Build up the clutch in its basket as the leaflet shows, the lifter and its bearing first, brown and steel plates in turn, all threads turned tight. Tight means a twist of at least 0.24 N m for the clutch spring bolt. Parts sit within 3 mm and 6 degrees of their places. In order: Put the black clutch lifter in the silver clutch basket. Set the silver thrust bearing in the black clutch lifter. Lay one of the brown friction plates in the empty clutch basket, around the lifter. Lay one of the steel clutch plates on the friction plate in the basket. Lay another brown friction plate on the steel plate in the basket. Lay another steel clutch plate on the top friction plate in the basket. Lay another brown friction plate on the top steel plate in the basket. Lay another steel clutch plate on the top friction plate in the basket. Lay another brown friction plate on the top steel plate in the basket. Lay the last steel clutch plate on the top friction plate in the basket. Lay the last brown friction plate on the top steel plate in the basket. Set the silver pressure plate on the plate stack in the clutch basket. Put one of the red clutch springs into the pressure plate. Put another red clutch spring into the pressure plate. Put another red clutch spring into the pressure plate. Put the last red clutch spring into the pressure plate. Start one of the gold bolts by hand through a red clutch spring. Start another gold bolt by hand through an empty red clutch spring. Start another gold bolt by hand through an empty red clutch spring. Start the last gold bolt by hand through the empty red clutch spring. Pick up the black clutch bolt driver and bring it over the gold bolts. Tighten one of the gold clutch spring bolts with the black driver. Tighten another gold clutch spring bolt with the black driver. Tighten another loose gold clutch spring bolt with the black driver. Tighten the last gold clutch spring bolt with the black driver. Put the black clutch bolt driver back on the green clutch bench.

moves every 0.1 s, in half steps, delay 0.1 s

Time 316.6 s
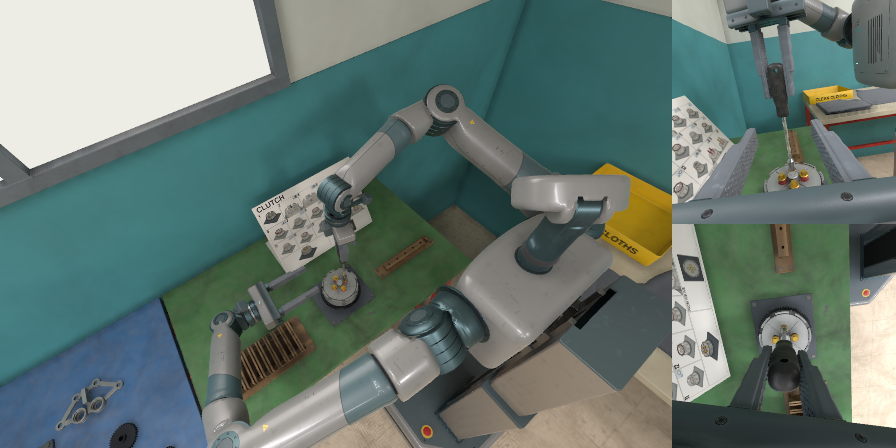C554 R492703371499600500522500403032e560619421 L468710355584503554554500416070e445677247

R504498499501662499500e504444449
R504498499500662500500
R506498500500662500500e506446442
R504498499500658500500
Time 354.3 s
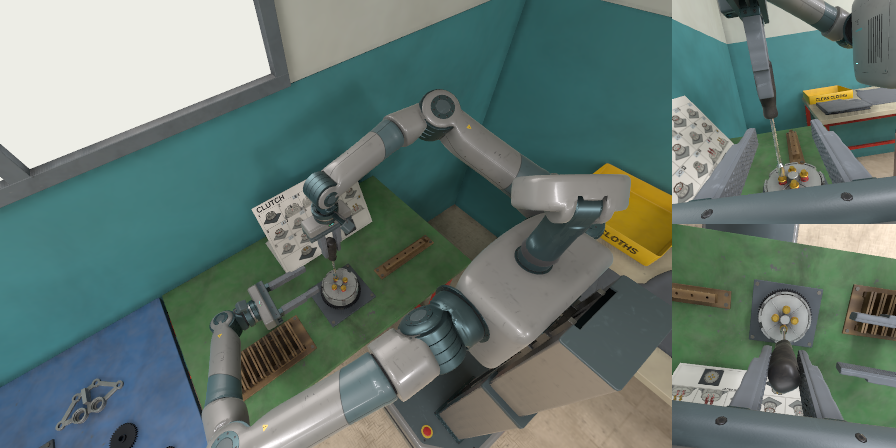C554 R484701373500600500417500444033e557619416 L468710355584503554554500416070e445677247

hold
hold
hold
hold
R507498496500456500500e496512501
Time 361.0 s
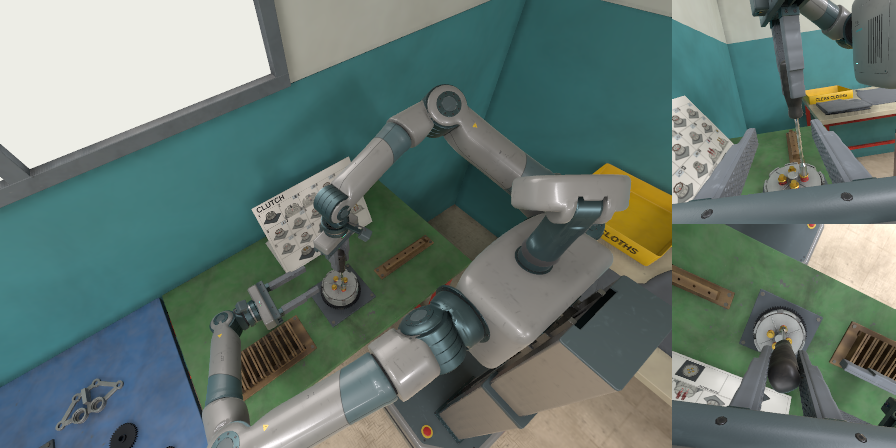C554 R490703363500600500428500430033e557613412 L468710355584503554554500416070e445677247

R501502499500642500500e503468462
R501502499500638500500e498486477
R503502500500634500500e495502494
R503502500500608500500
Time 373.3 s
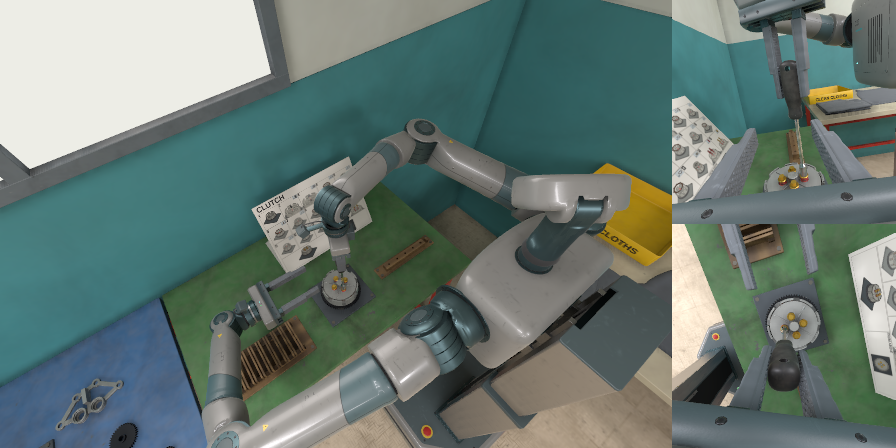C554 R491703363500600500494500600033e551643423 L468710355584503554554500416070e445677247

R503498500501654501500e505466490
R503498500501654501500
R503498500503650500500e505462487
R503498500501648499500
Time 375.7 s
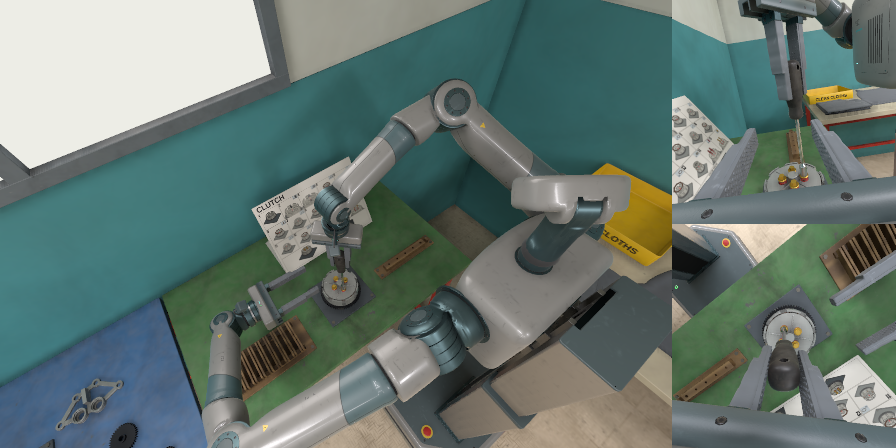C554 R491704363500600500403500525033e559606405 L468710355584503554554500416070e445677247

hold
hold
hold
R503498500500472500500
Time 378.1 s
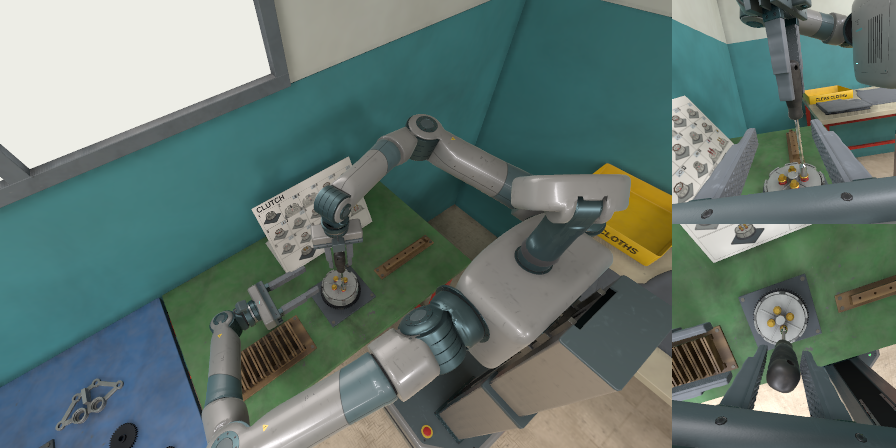C554 R491703363500600500597500524044e552640423 L468710355584503554554500416070e445677247

R503498500500412500500
R503498500500456500460
R504498499500484500460
R504498499500496500461
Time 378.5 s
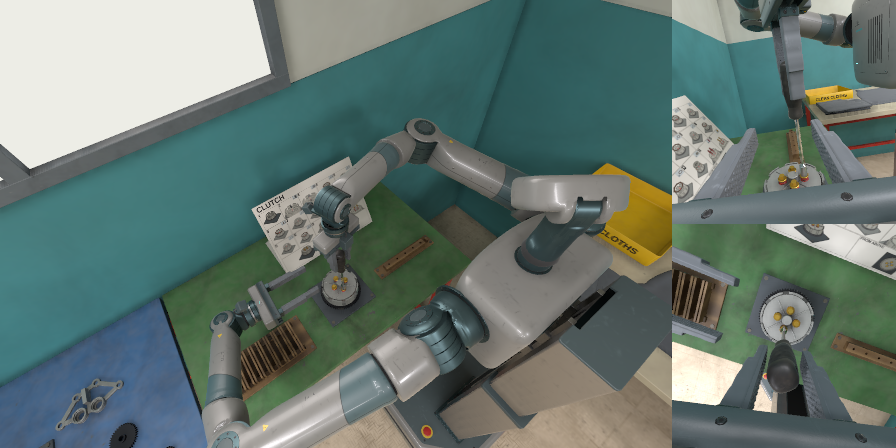C554 R491703363500600500568500574039e551643423 L468710355584503554554500416070e445677247

hold
R504498499500520500500
R503498500500564500500
R503498500500606500500
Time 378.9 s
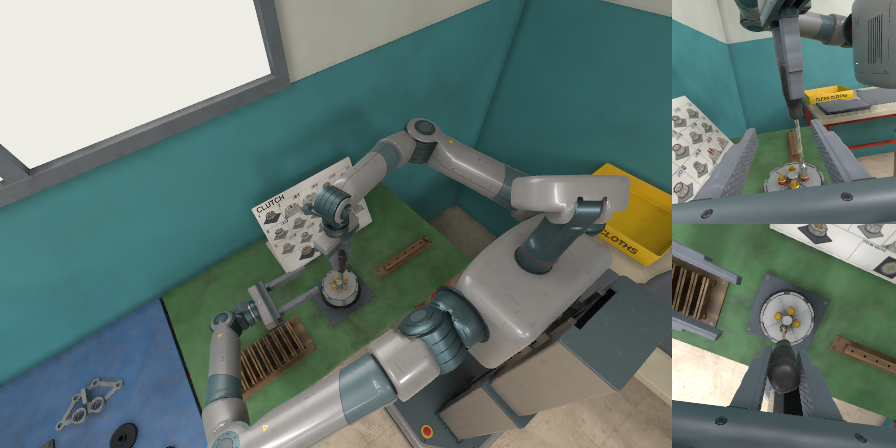C554 R491703363500600500567500574033e551643423 L468710355584503554554500416070e445677247

R503498500500634500500e503478494
R504498499500644500500
R504498499501646501500
R503498500501648501500e505466490
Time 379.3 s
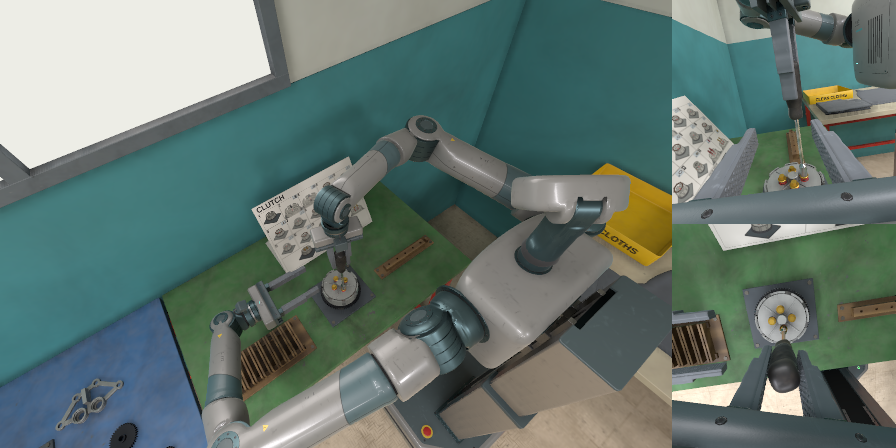C554 R491703363500600500598500520033e552640423 L468710355584503554554500416070e445677247

R503498500500648500500
R503498500500650500500
R503498500500650500500e503464486
R503498500500636500500
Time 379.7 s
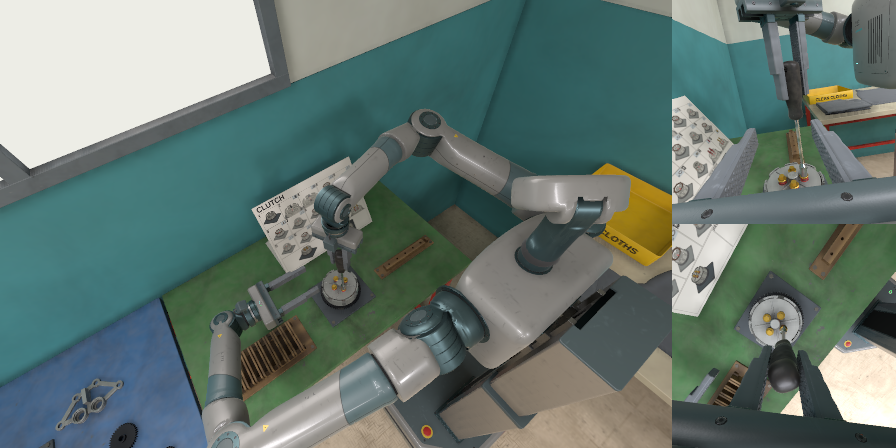C554 R491703363500600499582500443033e553635422 L468710355584503554554500416070e445677247

R503498500501612499500
R503498500501586499500
R503498500501570499500e500478486
R504498502500564500500
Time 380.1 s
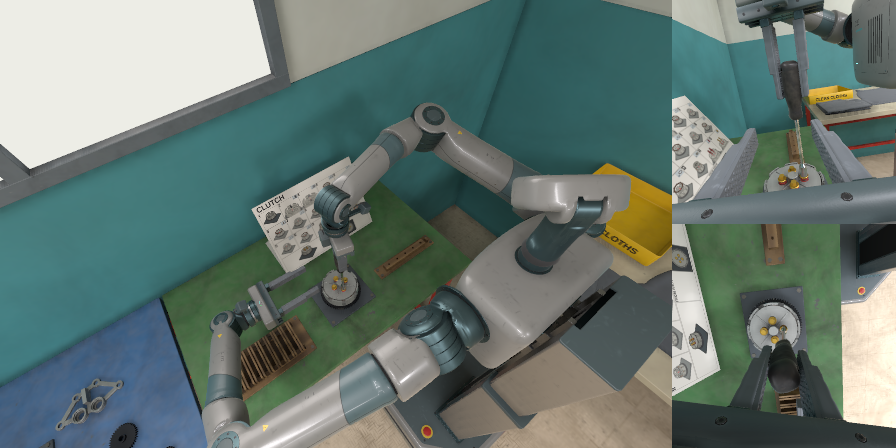C554 R490703363500600499529499404033e554630421 L468710355584503554554500416070e445677247

R506498500501562501500
R506498500503562500500
R504498499501560499500
R503498500501560499500
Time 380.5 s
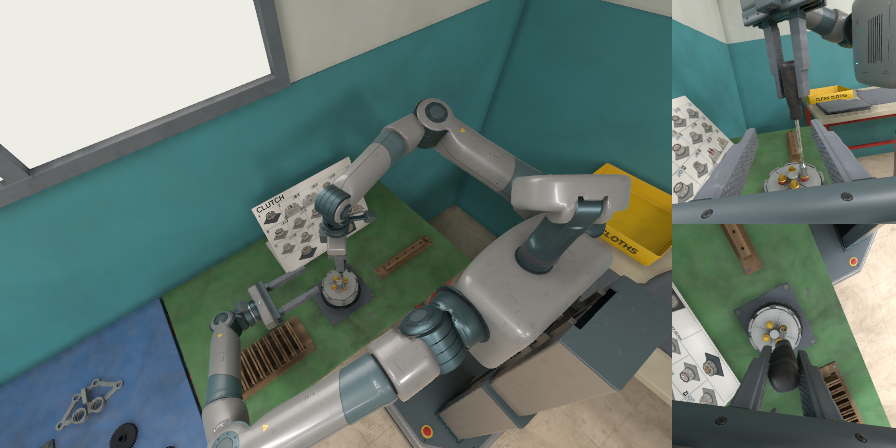C554 R491703363499600499494499400033e555626420 L468710355584503554554500416070e445677247

R503498500501560499500
R504498502501562499500e502480484
R506498500501562499500
R506498500501556499500
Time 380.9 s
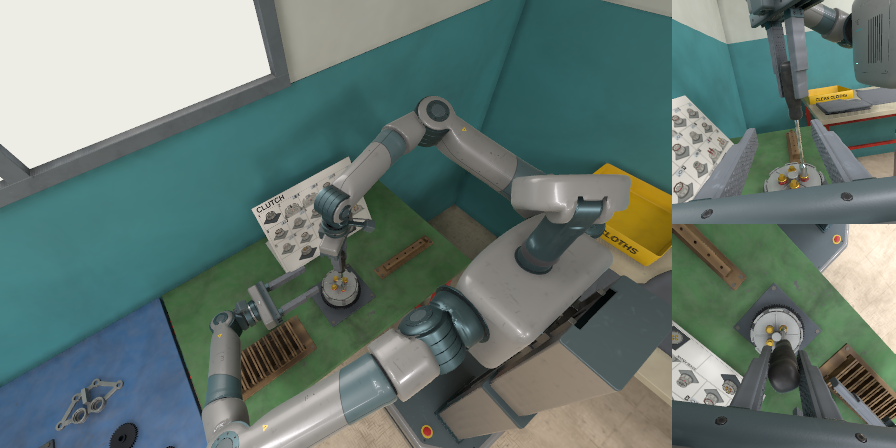C554 R490703363500600500462499407033e555624419 L468710355584503554554500416070e445677247

R506498500501544499500
R506498500501534499500
R506498500501526499500
R503498500500492500500
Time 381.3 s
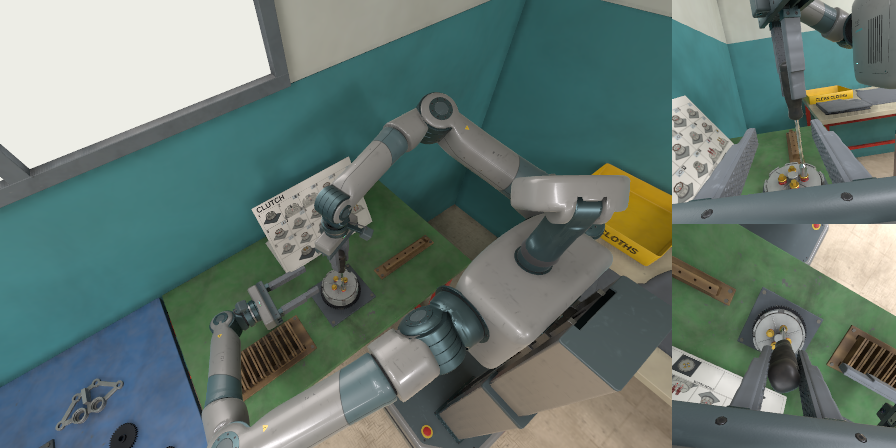C554 R490703363499600500440499420033e556621417 L468710355584503554554500416070e445677247

hold
R503498500500484500500
hold
hold
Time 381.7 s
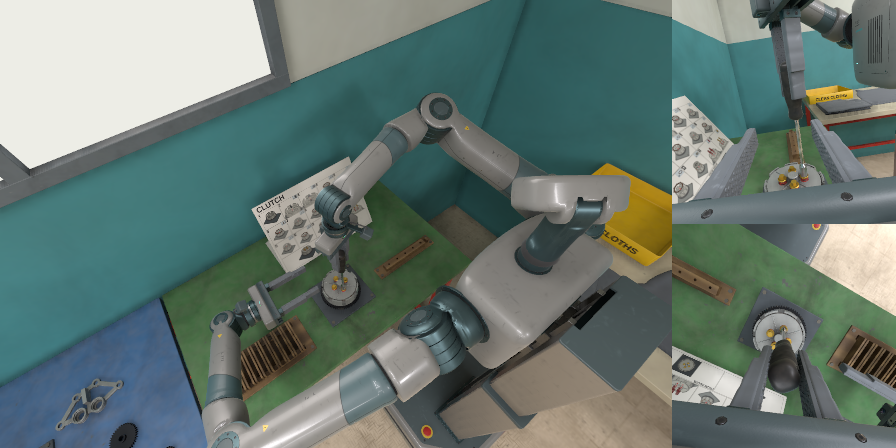C554 R490703363499600500442499419033e556622418 L468710355584503554554500416070e445677247

R504498499500516500500
R504498499500532500500
R504498499500546500500
R504498499500548500500e500484486
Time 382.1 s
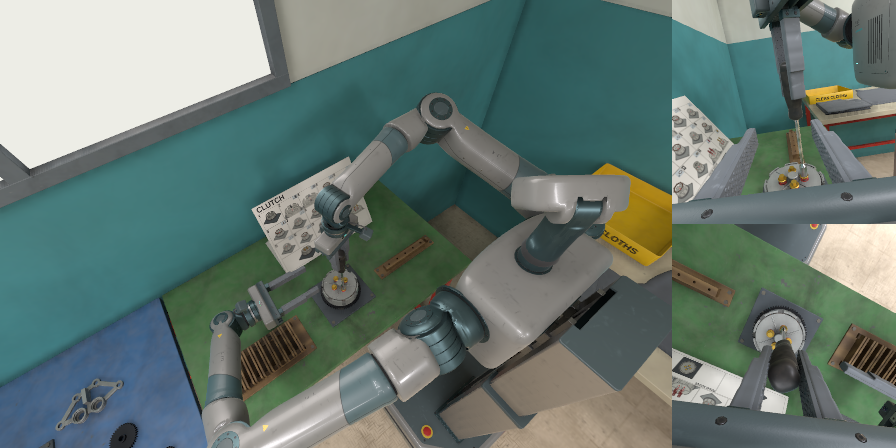C554 R490703363499600500437499422033e556621417 L468710355584503554554500416070e445677247

R503498500500538500500
hold
hold
hold
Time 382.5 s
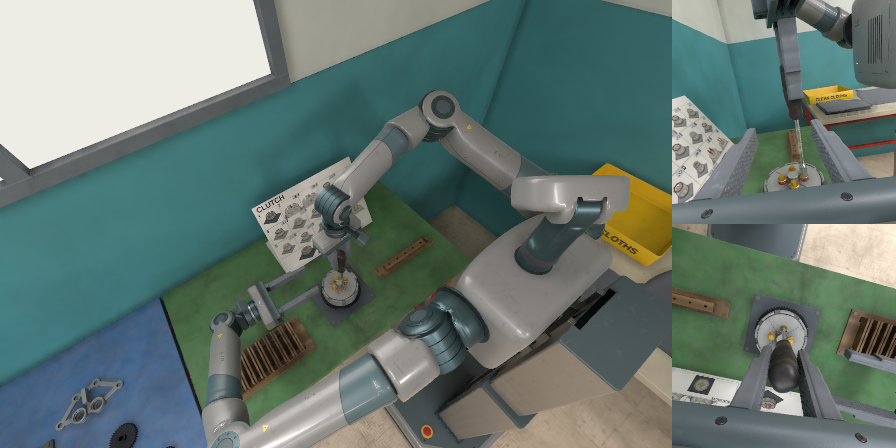C554 R490703363499600500423499436033e556619416 L468710355584503554554500416070e445677247

hold
R504498499500494500500
R504496499500484500500
R504492499500484500500
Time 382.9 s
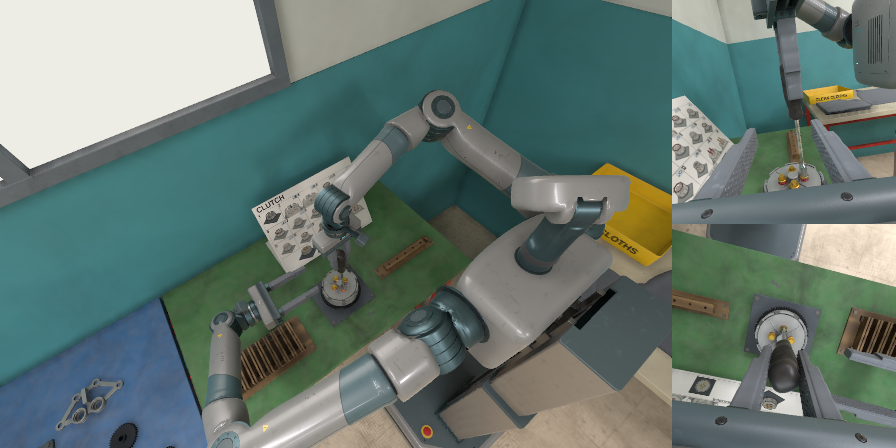C554 R490703363499600500423499436033e556619416 L468710355584503554554500416070e445677247

R504484499500488500500
R504478499
R504476499
R504482499
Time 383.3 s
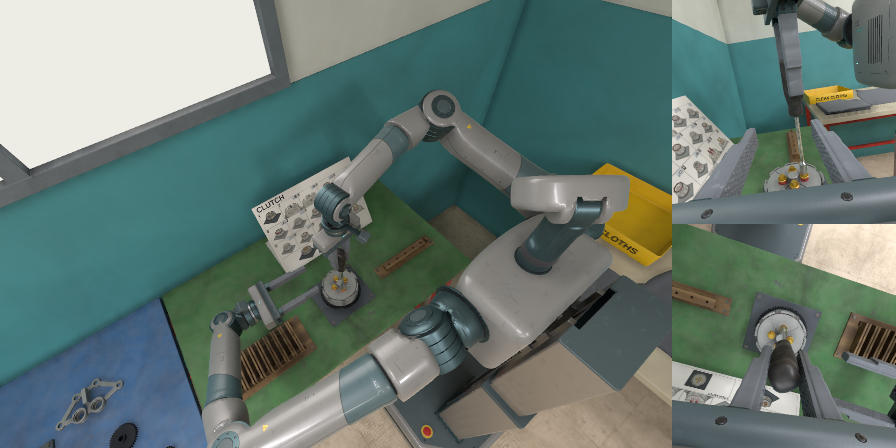C554 R491702363499600500427499431033e556619416 L468710355584503554554500416070e445677247

R503488500
hold
hold
hold
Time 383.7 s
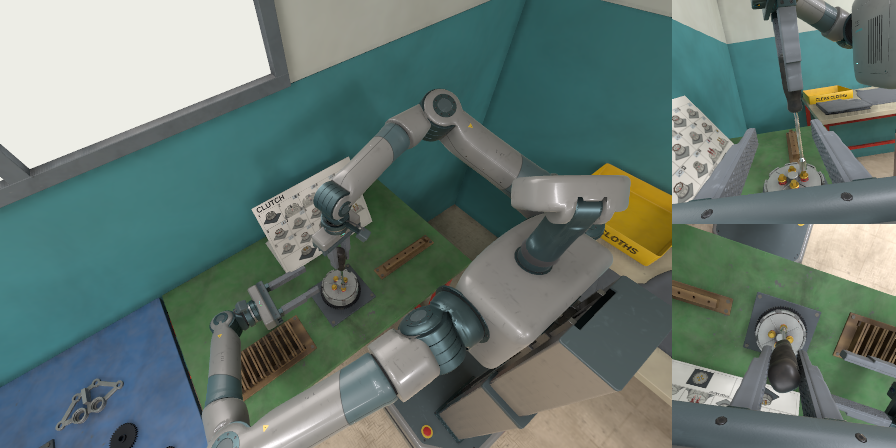C554 R491700363499600500427499431033e557618416 L468710355584503554554500416070e445677247

R500496500500458500500 L517498509503500497500
R496492501500416500500e487530507 L528498518503500494500
R491492503500382500500e484540509 L529498516
R489490502501370501500e481542506 L519498512
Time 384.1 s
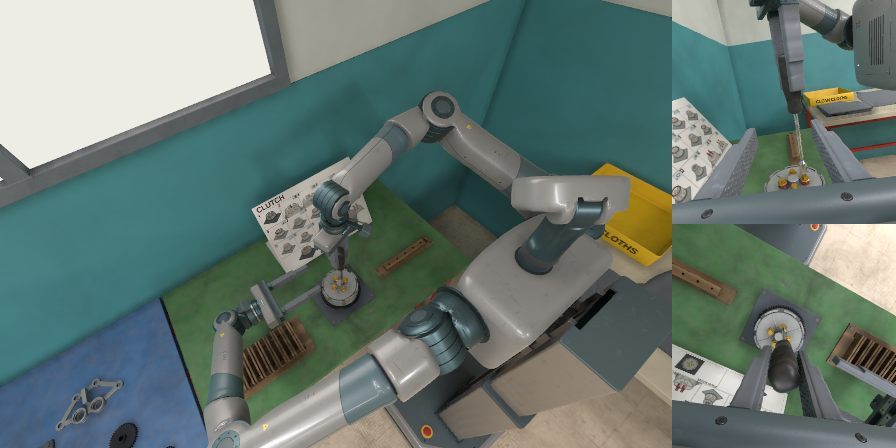C554 R490699363500600500447499415033e556620417 L470710357584501553553500416070e444678248

R489490502501366501500e481544506
R490488501501364501500e481544504
R490490501501362501500e482542501
R491490503503362500500e483540499
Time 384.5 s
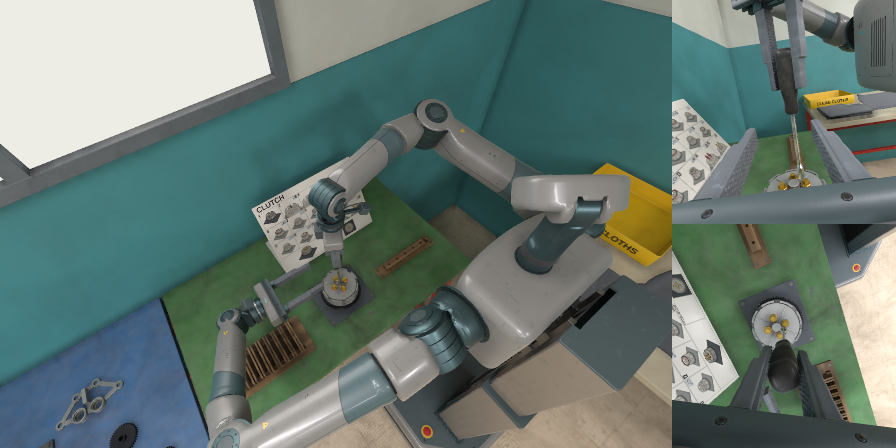C554 R488698364499600500517500401033e554626419 L472710358584500554554500416070e444679248

R491490503501362499500e483536497
R490490504501364499500e483534494
R489490502500364500500e485534495
R489490502500364500500e486532494
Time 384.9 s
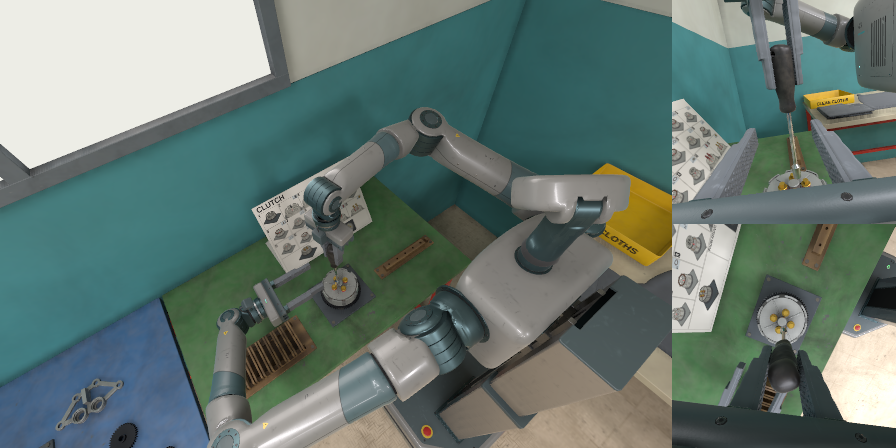C554 R486697364500600500580500440033e552632419 L472710358584500554554500416070e444679248

R489488502501364501500e488526493
R490490501501370501500e486526491
R494492500500404500500e490518493
R499496501500444500500
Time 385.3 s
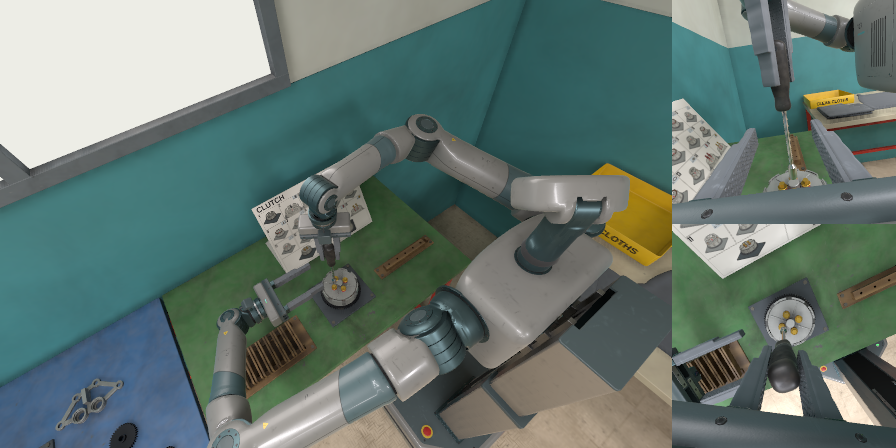C554 R483696365500600500600500509033e550636418 L472710358584500554554500416070e444679248

hold
R503498500
hold
hold
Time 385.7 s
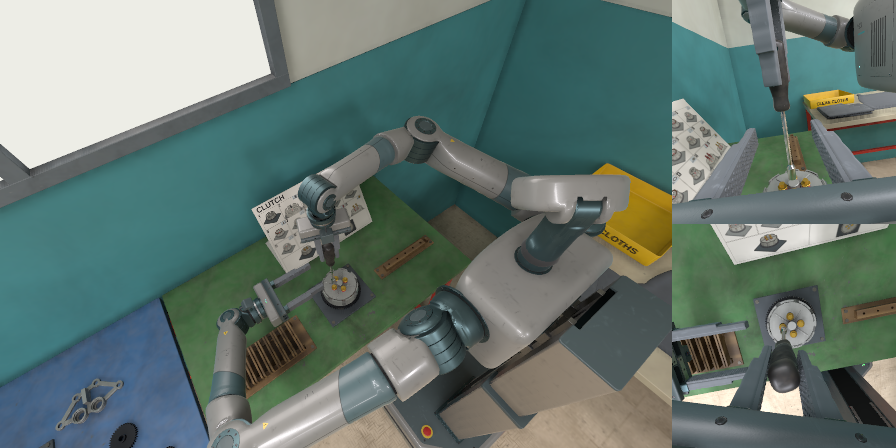C554 R483696365500600500597500525033e549638418 L472710358584500554554500416070e444679248

L524496513500500500469
L544496527500500500460
L560496537500500500470
L560496537
